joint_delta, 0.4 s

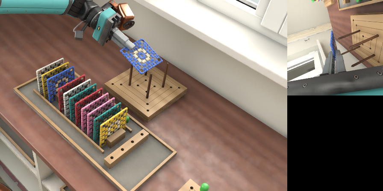R joints 2 4 109 -73 81 25, 673 -227 979, 1 -94 -33, 5 33 -94, 5. Camera -34 -667 1593, 64 33 -70, 55 -83 11

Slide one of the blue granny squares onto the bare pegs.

R503556519367550568495
